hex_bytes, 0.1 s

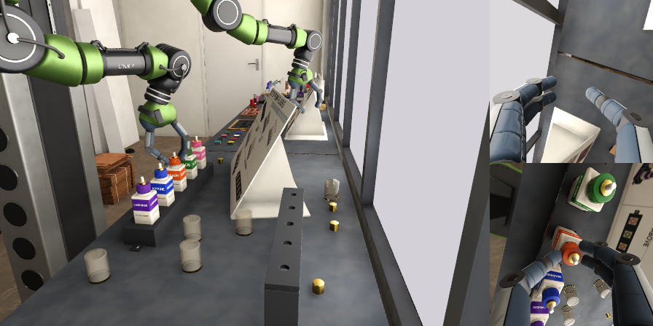R -190 251 818, 23 97 8, 92 -24 31, 23, tips 0 -21 145, 12 18 147, -12 20 147. L 238 197 1247, 34 94 -7, -94 34 1, 40, tips 0 29 146, 12 -28 147, -12 -28 147. Base. Camera 377, -1 32 95, 100 2 0

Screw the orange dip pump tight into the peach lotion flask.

8078017FD7FC762A71F0F8008187F58007F37F5800800800800800800800800800AE5800800800800800800800800800800800800
